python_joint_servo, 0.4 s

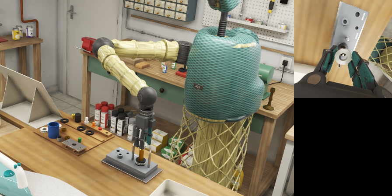R joints 97 23 78 102 -85 -80 -21, 698 62 159, 0 0 -100, -99 -14 0, 44. Torso joints 689. Camera 1878 1053 1042, -70 -59 -39, -67 74 9
arm.servo_j([1.695, 0.401, 1.368, 1.772, -1.487, -1.400, -0.360])
arm.gripper.move(0.044)
torso.move(0.689)

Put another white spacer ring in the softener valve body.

arm.servo_j([1.688, 0.399, 1.355, 1.769, -1.496, -1.386, -0.361])
arm.gripper.move(0.040)
